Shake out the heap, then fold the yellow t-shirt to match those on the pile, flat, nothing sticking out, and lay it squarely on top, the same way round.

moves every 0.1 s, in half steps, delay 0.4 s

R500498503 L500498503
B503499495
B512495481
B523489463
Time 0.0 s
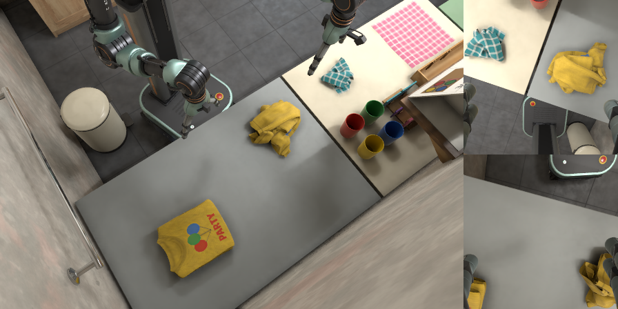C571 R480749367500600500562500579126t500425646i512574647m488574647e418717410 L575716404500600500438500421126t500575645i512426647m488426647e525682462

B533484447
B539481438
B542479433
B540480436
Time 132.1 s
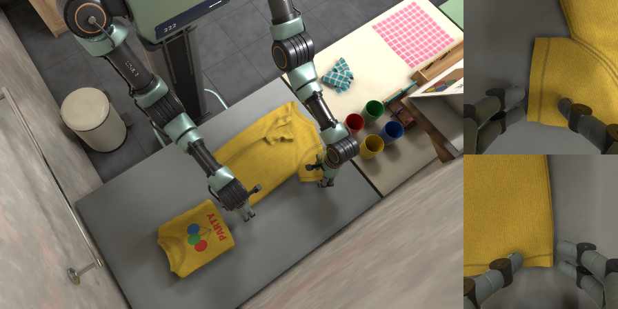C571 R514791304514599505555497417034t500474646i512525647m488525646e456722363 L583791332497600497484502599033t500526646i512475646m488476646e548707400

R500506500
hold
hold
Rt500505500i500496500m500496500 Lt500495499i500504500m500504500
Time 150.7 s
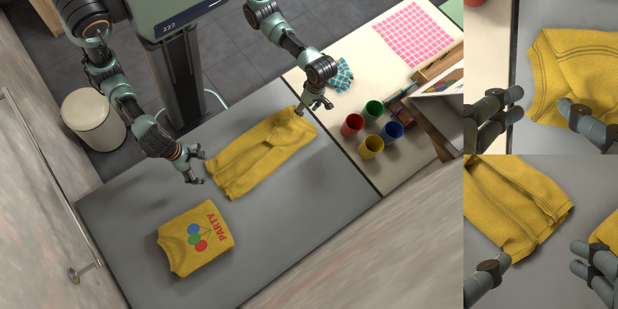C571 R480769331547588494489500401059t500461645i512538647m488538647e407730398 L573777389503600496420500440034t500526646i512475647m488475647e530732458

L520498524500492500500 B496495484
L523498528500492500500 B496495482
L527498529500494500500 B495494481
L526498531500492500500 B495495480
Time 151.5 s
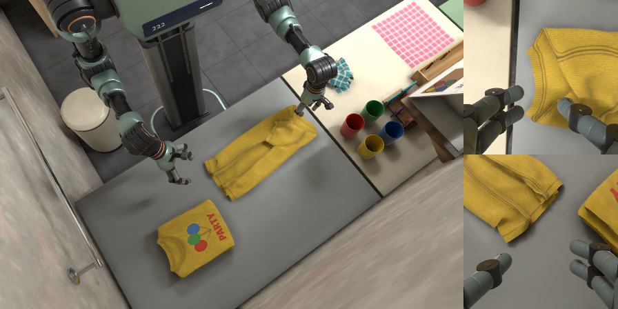C571 R468769331546588491481500402059t500461645i512538647m488538647e400730403 L573777389503600496420500440034t500526646i512475647m488475647e539729463

L531500538500490500500 B494492475
L531498538500490500500 B494493475
L534498538501490498500 B493493474
L532498539500490500500 B493493475
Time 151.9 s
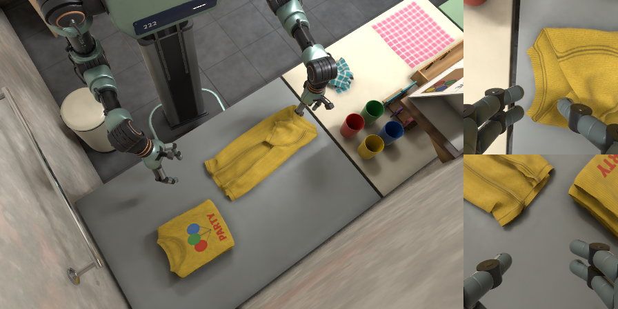C571 R458769332545588488475500403059t500461645i512538647m488538647e395730408 L573777389503600496420500440034t500526646i512475647m488475647e547724466

L534498541500490500500 B493493475
L531498539500490500500 B494493476
L532498536500490500500 B494493476
L529498534500492500500 B494493476
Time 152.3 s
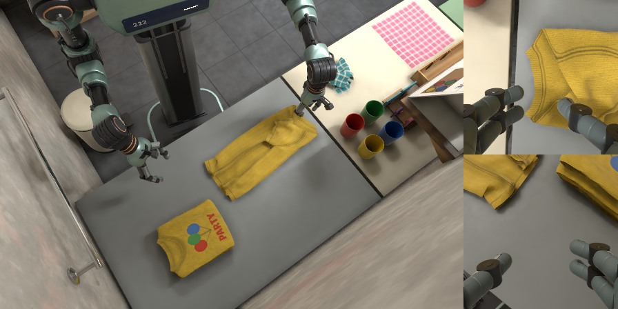C571 R447769333544588485468500405059t500461645i512538647m488538647e389730414 L573777388503600496420500440034t500526646i512475647m488475647e555715469

L528498531500492500500 B495494478
L526498532500492500500 B495494479
L525498529500492500500 B495494480
L524498527500492500500 B495495481
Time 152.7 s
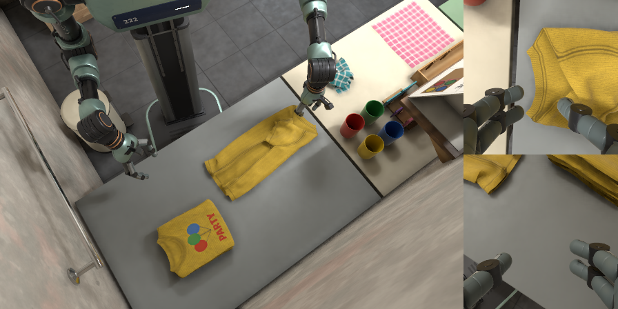C571 R436769335543588481461499408059t500461645i512538647m488538647e384730420 L573777389503600496420500440034t500526646i512475647m488475647e564704469

L521496525500494500500 B496495483
L519496525500494500500 B496496485
L516498520 B497496487
L513498517500496500500 B497497489
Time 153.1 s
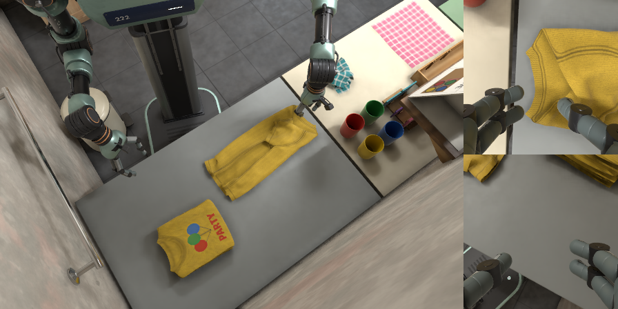C571 R426769337542588479455500410059t500461645i512538647m488538647e380730425 L573778388503600496420500440034t500526646i512475647m488475647e571692465

L512498514500496500500 B498497491
L508498510 B498498493
L505498509500498500500 B499499495
B499499497
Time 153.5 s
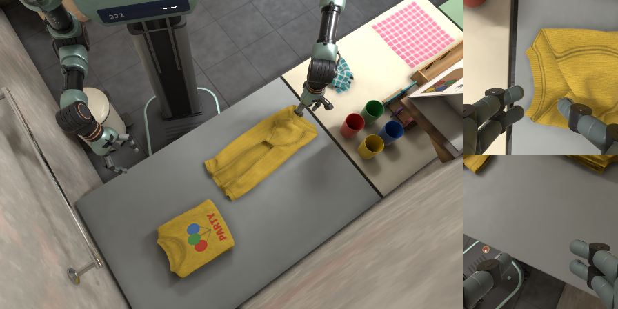C571 R420769339541588477452500413059t500461645i512538647m488538647e377730429 L573777388503600496420500440034t500526646i512475647m488475647e576680460

L499498504
hold
hold
L500514502502500500500
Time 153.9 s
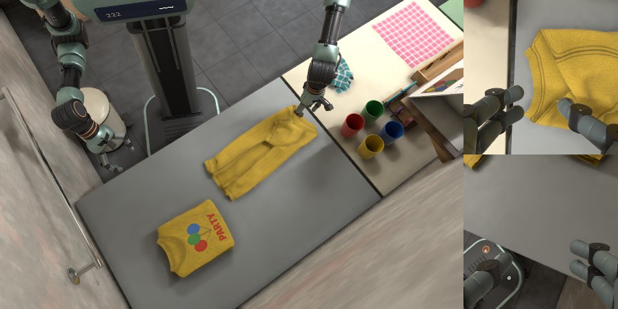C571 R416769340540588476450500414059t500461645i512538647m488538647e376730431 L573777388503600496420500440034t500526646i512475647m488475647e578674455

L500532500504500501500
L496542499504500501500
L496542501504500499500
L496542501504500499500
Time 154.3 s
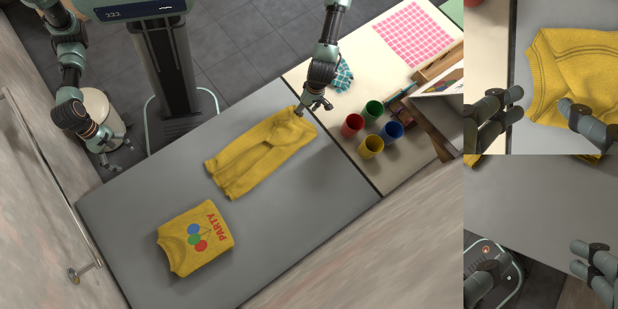C571 R416769341540588476449499414059t500461645i512538647m488538647e376730431 L573777388503600496420500440034t500526646i512475647m488475647e578673455

L496538499504498499500
L498530500
L498518500502500500500
L500510502
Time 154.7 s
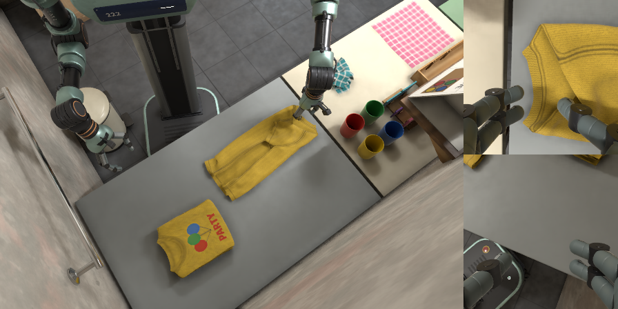C571 R416769341540588476449499414059t500461645i512538647m488538647e376730431 L573785388502600499420501440034t500526646i512475647m488475647e568692460

L498510502
L498510502
L498510502t500495500i500505500m500505500
L496506499t500494500i500506500m500506500
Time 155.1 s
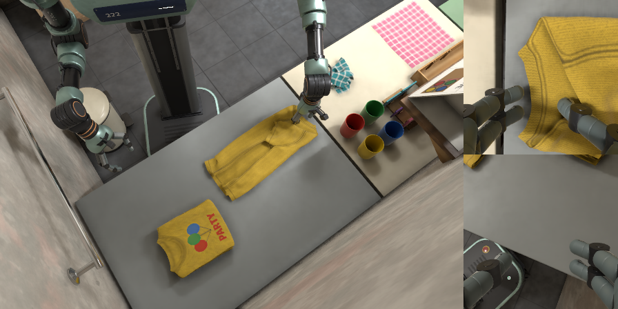C571 R416769341540588476449500414059t500461645i512538647m488538647e376730431 L573792388502600502420503440034t500526646i512475647m488475647e561701459

L494502499i500506500m500506500
L494502499t500495500i500506500m500506500
L496502499t500495500i500506500m500506500
L494502499t500495500i500506500m500506500
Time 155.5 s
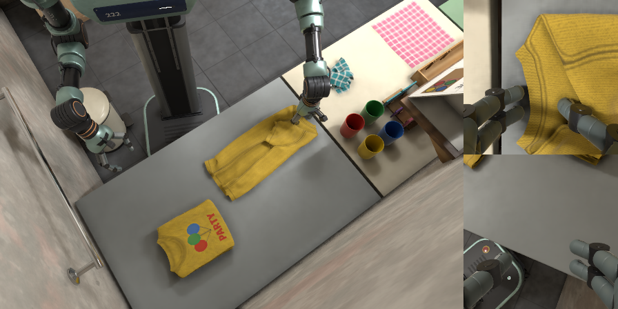C571 R416769341540588476449500414059t500461645i512538647m488538647e376730431 L572794388502600502420502440033t500525646i512475647m488476647e559704459

L494502499t500495500i500506500m500506500
L494502499t500495500i500506499m500506499
L494500499t500496500i500506499m500506499
L494500499t500496501i500506500m500506500
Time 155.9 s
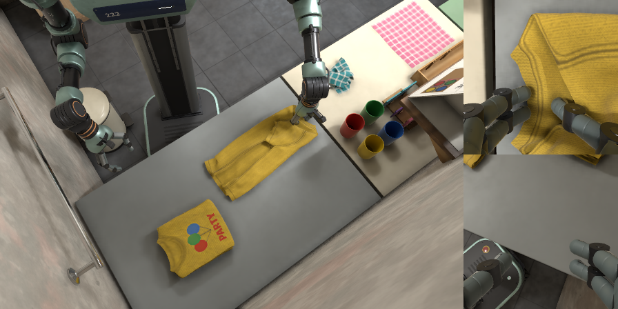C571 R416769341540588476449500414059t500461645i512538647m488538647e376730431 L571794387502600501420502440019t500519645i512483647m488483647e559705458

L494502497t500496500m500505500
L496500499t500496500i500505500m500505500
L498500502t500496500i500506500m500506500
Lt500496501i500506500m500506500
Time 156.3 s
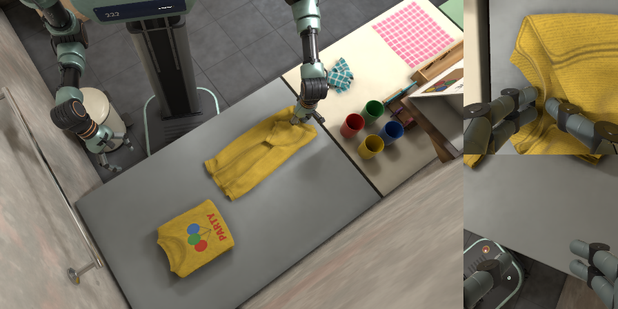C571 R416769341540588476449500414059t500461645i512538647m488538647e376730431 L570794386502600501420502440006t500513645i512490646m488490647e558706458

Lt500499500i500503499m500503499
Lt500494498i500506498m500506497
Lt500489495i500509495m500510495
Lt500487494i500511495m500512495
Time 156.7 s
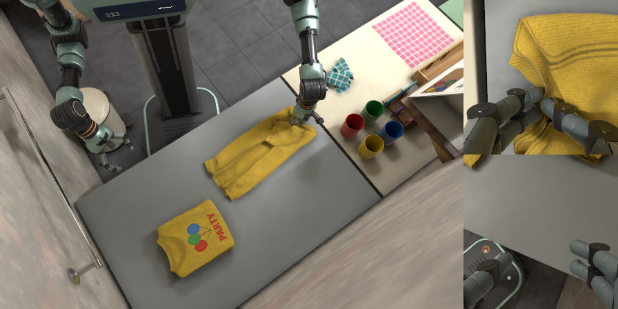C571 R416769341540588476449500414059t500461645i512538647m488538647e376730431 L569794386502600502420502440000t500509645i512495647m488495647e557707458

Li500511495
L500492502m500511495
L498482502498500500500
L496476499498500502500
L494474499
L496472497
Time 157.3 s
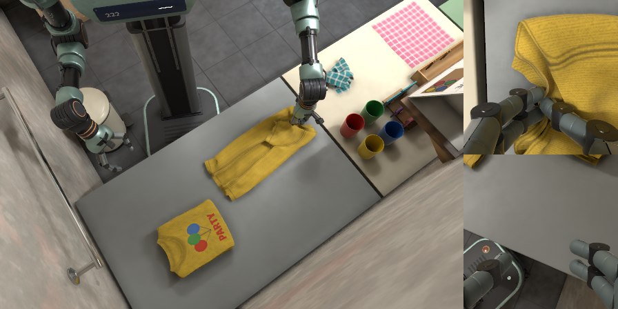C571 R416769341540588476449500414059t500461645i512538647m488538647e376730431 L569794386502600502420502440000t500508646i512496647m488497647e557707458

L494472497500500502500
L496474497
L496476499498500502500
L498484502
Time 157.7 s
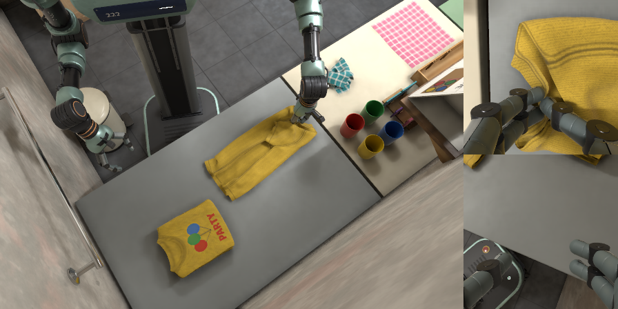C571 R416769341540588476449499414059t500461645i512538647m488538647e376730431 L569791385501600501420501440000t500508646i512496647m488497647e560703459

hold
hold
hold
hold
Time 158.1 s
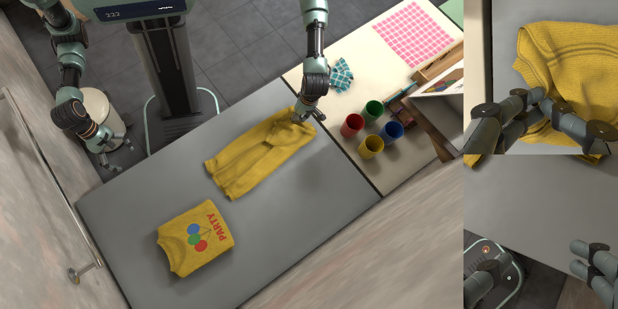C571 R416769341540588476449500414059t500461645i512538647m488538647e376730431 L568786385500600500420500440000t500508646i512496647m488497647e564699459

hold
L496498501
hold
hold
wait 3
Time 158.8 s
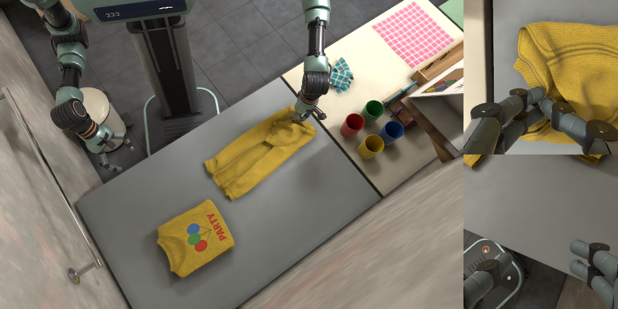C571 R416769341540588476449499414059t500461645i512538647m488538647e376730431 L568785385500600500420500440000t500508646i512496647m488497647e565697459

hold
L491482494
L482466489
L476458484
L474460484
L472464483
L473466481
L471470481
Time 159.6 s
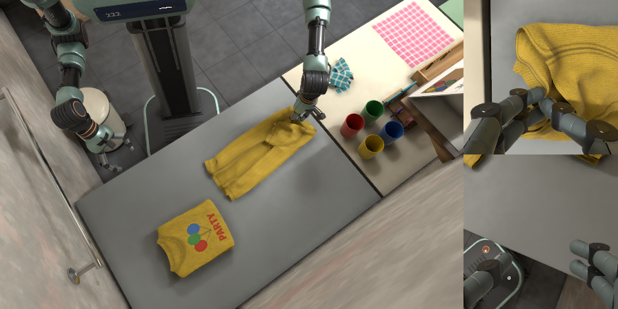C571 R416769341540588476449499414059t500461645i512538647m488538647e376730431 L566782383500600500420500440000t500508646i512496647m488497647e566696458

L467472478
L465474478
L465474476
L463478476
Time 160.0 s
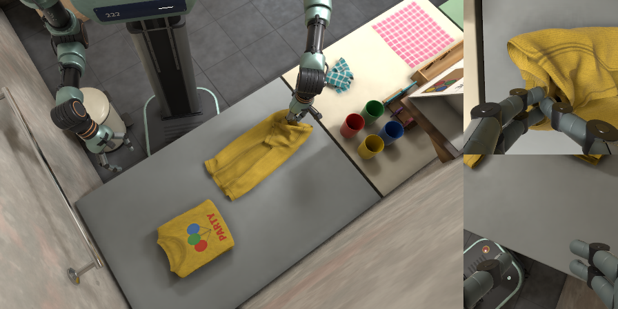C571 R416769341540588476449499414059t500461645i512538647m488538647e376730431 L561775380500600500420500440000t500508646i512496647m488497647e567696457

L461480476
L462484474
L464490474
L463494476
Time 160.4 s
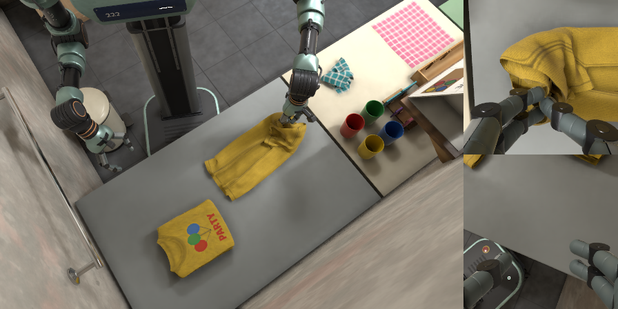C571 R416769341540588476449499414059t500461645i512538647m488538647e376730431 L555769375500600500420500440000t500508646i512496647m488497647e562703454

L463496476
L463498476500500502500
L463500476
L465500476498500502500
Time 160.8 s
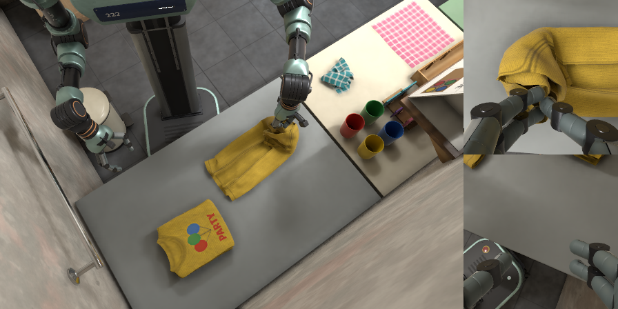C571 R416769341540588476449499414059t500461645i512538647m488538647e376730431 L547767370500600500420500440000t500508646i512496647m488497647e553714449

L463498476
L463498476
L463500476498500502500
L465502476
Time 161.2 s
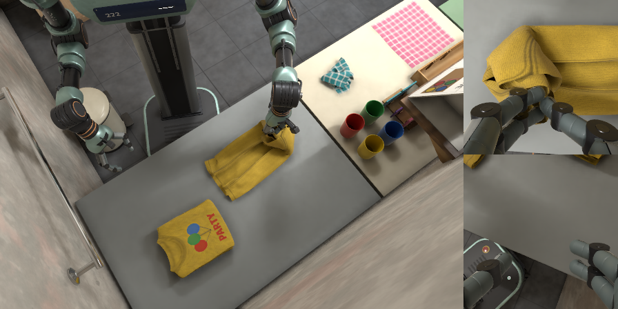C571 R416769341540588476449500414059t500461645i512538647m488538647e376730431 L540767364499600500420499440000t500508646i512496647m488497647e541722443

L467502478
L478500486
hold
hold
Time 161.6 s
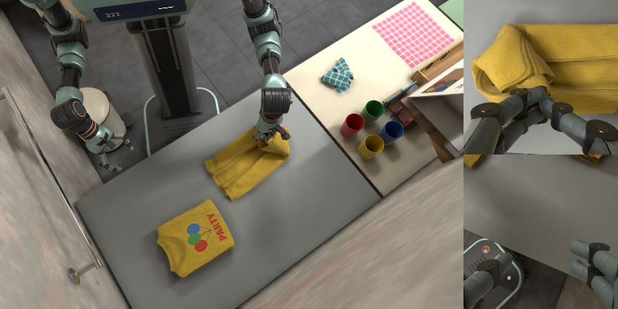C571 R416769340540588476449500414059t500461645i512538647m488538647e376730431 L533767359498600498420497440000t500508646i512496647m488497647e530728437

hold
hold
hold
L500498502
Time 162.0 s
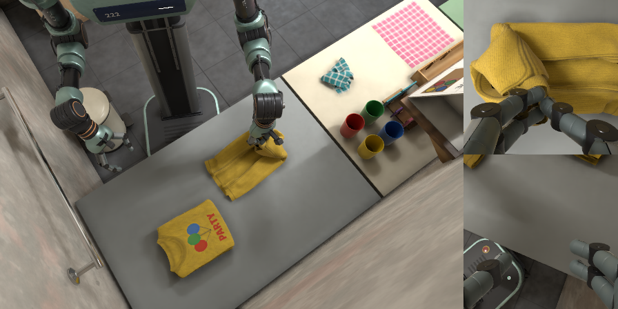C571 R416769340540588476449500414059t500461645i512538647m488538647e376730431 L528767355498600498420497440000t500508646i512496647m488497647e523730433

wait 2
L487500492497500504500
L473500481497500506500
L463502476497500506500
L463502476495500503500
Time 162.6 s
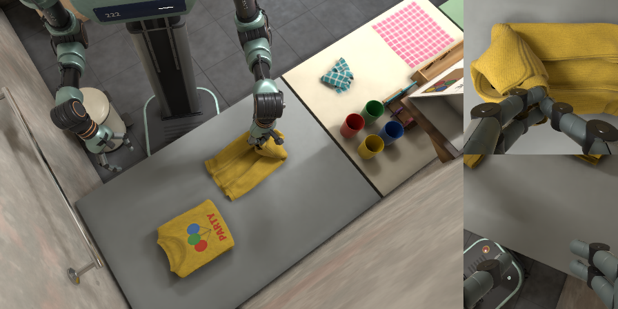C571 R416769341540588476449500414059t500461645i512538647m488538647e376730431 L528767356498600498420497440000t500508646i512496647m488497647e523730433

L465504476495500503500
L467504478495500505500
L467506478495500505500
L467508478495500505500
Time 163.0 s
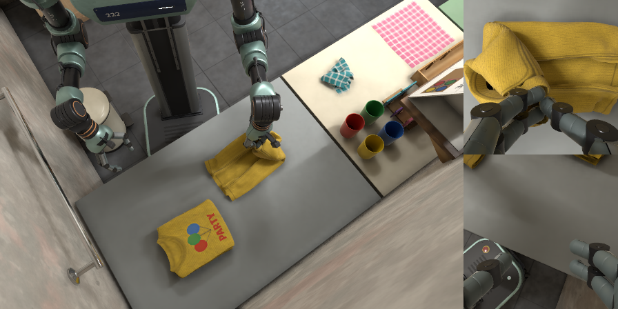C571 R416769341540588476449499414059t500461645i512538647m488538647e376730431 L524768352495600497420494440000t500508646i512496647m488497647e518731430

L467510476495500505500
L465512476495500507500
L465516476495500507500
L467518478495500507500
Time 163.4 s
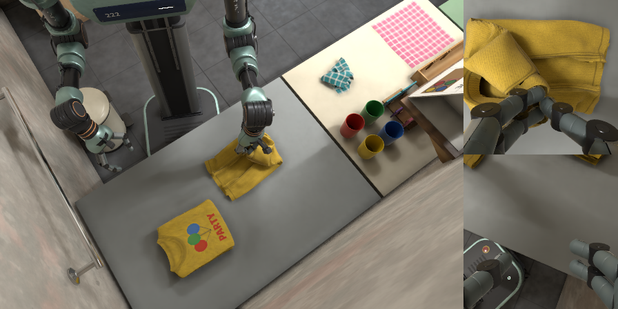C571 R416769341540588476449500414059t500461645i512538647m488538647e376730431 L517769347492599493421489440000t500508646i512496647m488497647e511732427

L467520478495500507500
L469522479495500505500
L471524481493500505500
L475522482493500507500
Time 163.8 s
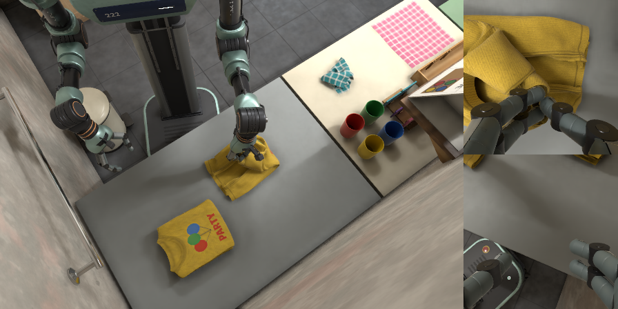C571 R416769340540588476449500414059t500461645i512538647m488538647e376730431 L510772342487599490421484441000t500508646i512496647m488497647e504732424

L476522484495500507500
L480520487497500506500
L482522487497500504500
L482520487495500503500
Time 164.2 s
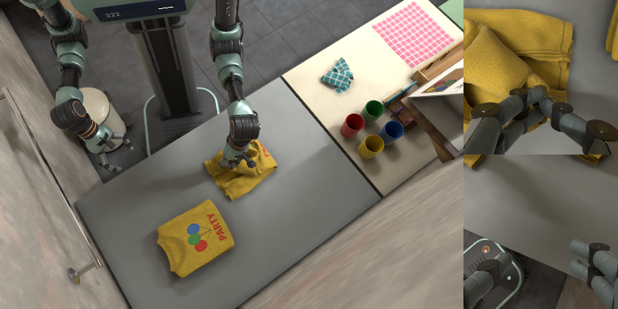C571 R416769340540588476449500414059t500461645i512538647m488538647e376730431 L503777337483598487422479441000t500508646i512496647m488497647e500732422

L484520489495500503500
L485520492495500503500
L487522494497500504500
L491520494497500504500
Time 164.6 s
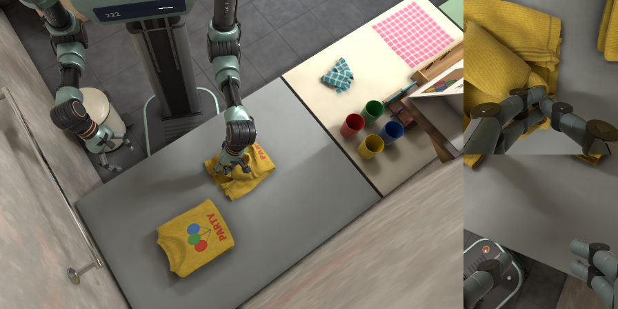C571 R416769341540588476449500414059t500461645i512538647m488538647e376730431 L499782334479597485423474442000t500508646i512496647m488497647e498731421

L494512497
L498504500498500502500
hold
L502498502500500500500
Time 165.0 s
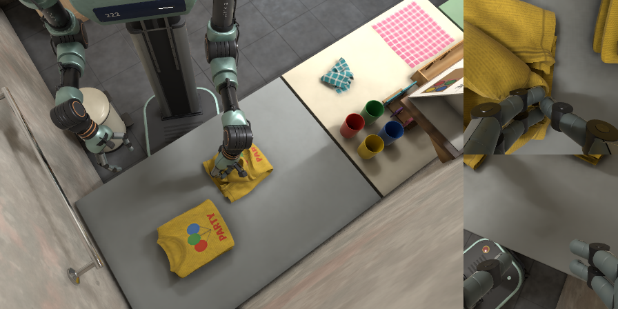C571 R416769341540588476449500414059t500461645i512538647m488538647e376730431 L495786331477596482423471443000t500508646i512496647m488497647e496731420

hold
hold
hold
hold
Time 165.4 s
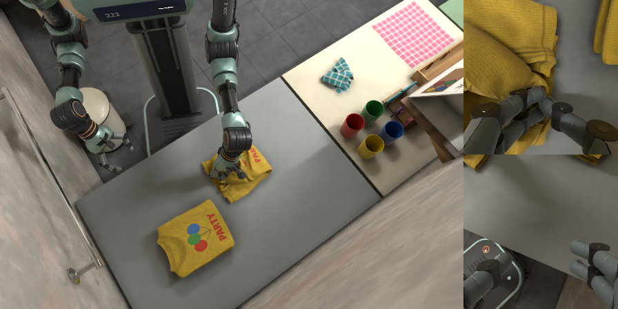C571 R416769340540588476449500414059t500461645i512538647m488538647e376730431 L495788331475595481424469443000t500508646i512496647m488497647e497731420

hold
L498502502498500502500
L496506499497500504500
L496508499497500504500
L496504497497500504500m500510495
L496502499497500504500t500495497i500503497m500503497
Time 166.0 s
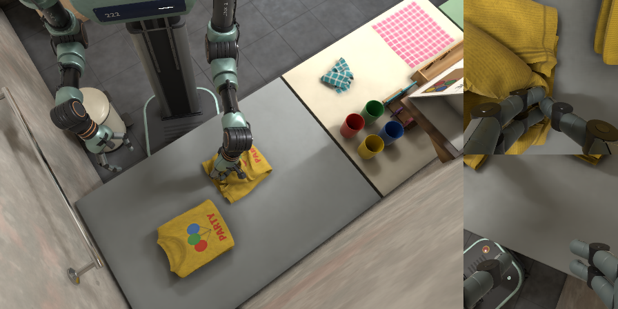C571 R416769341540588476449500414059t500461645i512538647m488538647e376730431 L495788331475595481424469443000t500508646i512496647m488497647e497731420

L494500499t500507499i500491499m500490499
L494498499498500502500t500515500i500482499m500481499
L494498497t500517501i500481500m500480500
L494498497498500502500i500487500m500487500
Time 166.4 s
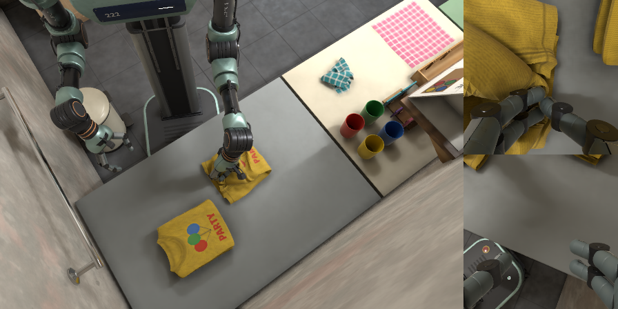C571 R416769341540588476449500414059t500461645i512538647m488538647e376730431 L494789330473594480425466444000t500508646i512496647m488497647e497731421

L494498497t500505500
L494498499500500502500t500501500i500499500
L494498499500500502500
L494498499498500502500
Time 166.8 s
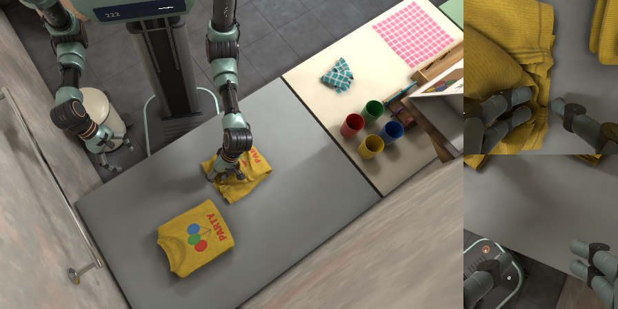C571 R416769341540588476449500414059t500461645i512538647m488538647e376730431 L493790329472594479425465444025t500522646i512480646m488480646e497731421

L494498497498500502500
L494494497498500502500
L496486497497500504500
L496476499
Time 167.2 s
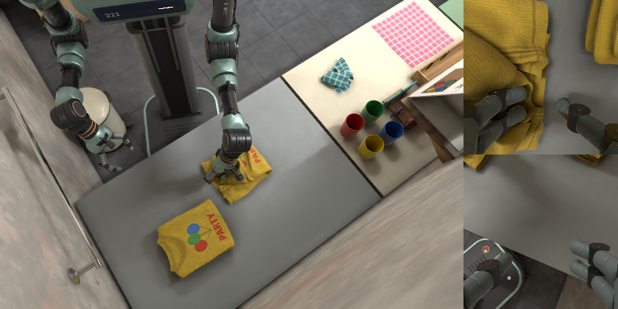C571 R416769340540588476449500414059t500461645i512538647m488538647e376730431 L492790329471593478425463444030t500524646i512477646m488477646e497731420

L498470500
L498464498498500502500
L500464498497500504500t500504500i500495501m500496501
L504462499500504502500t500505500m500495501
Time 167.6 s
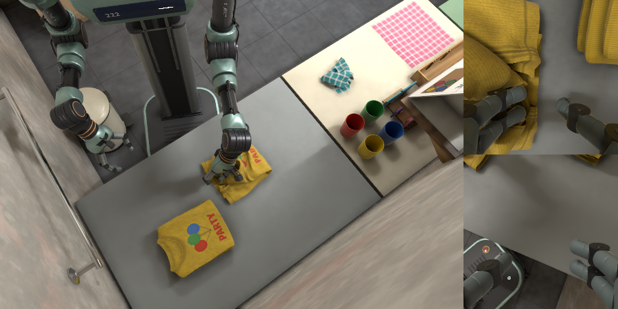C571 R416769340540588476449500414059t500461645i512538647m488538647e376730431 L491788328469592476426461445030t500524646i512477646m488477646e496731420

L512462500500508502500i500495500m500496500
L522458502500510500500
L531460507500510500500
L537458508500510500500m500499500
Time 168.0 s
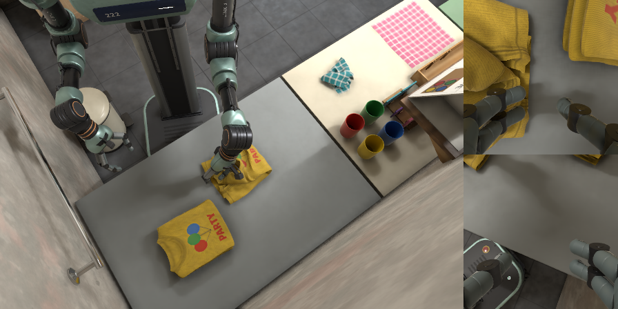C571 R416769341540588476449500414059t500461645i512538647m488538647e376730431 L490781327468591476427459445034t500526646i512475647m488475647e496731420

L543460509500510500500
L545462509500510500500
L547466510500510500500
L547474512496518499500
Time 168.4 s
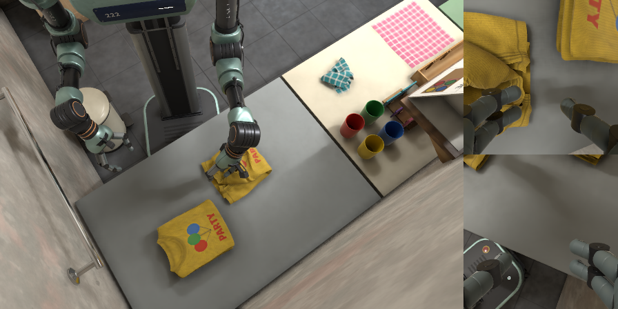C571 R416769340540588476449500414059t500461645i512538647m488538647e376730431 L495773328466591478423459450040t500529646i512472647m488473646e501731418

L548478514490524496500
L552478517488528496500
L554480519488530496500
L558482519489530494500
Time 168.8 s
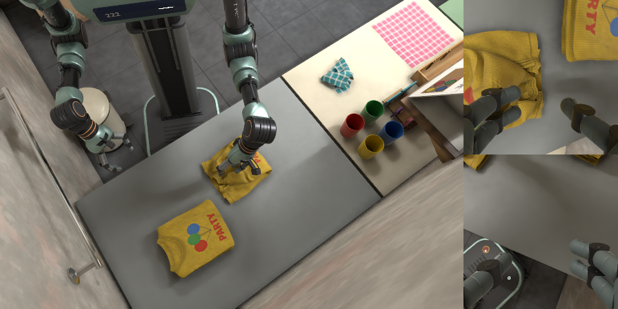C571 R416769341540588476449500414059t500461645i512538647m488538647e376730431 L504766329465591480420460456040t500529646i512472646m488472647e511730417

L562482520489528494500
L567484523489528494500
L569486525490528496500
L573490526490530496500
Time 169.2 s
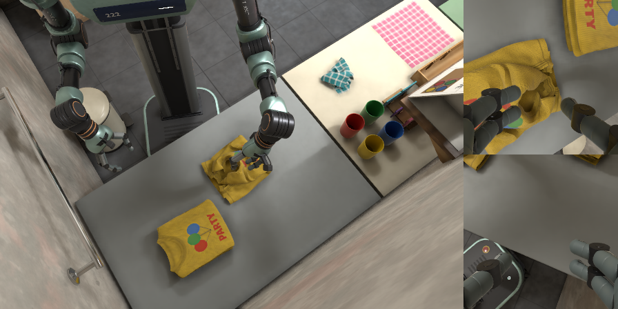C571 R416769341540588476449500414059t500461645i512538647m488538647e376730431 L515762332463591480412459477040t500529646i512472646m488472647e524728420

L571492526490528496500
L544494517492518497500
L517496509
hold
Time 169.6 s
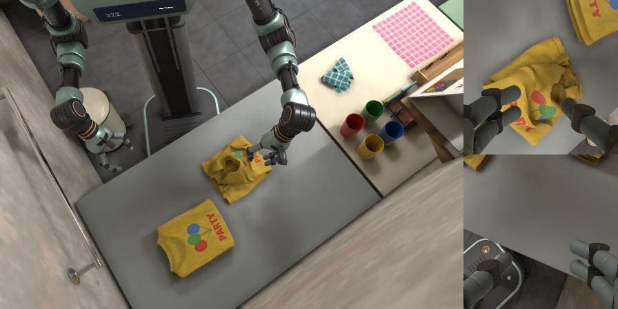C571 R416769341540588476449500414059t500461645i512538647m488538647e376730431 L529759336462591481408461498040t500529646i512472646m488472647e540723424

hold
hold
hold
L486504498497510495500t500505500i500495500m500495500
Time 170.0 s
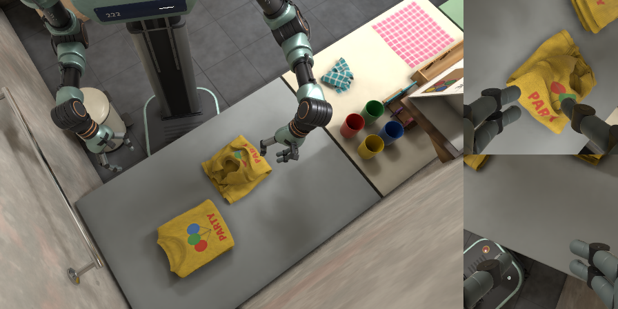C571 R416769341540588476449499414059t500461645i512538647m488538647e376730431 L537758339462591481408463510040t500529646i512472646m488472647e549718428

L472510496495522491500
L462512494496526489500
L462512494494528489500
L464512494494528489500
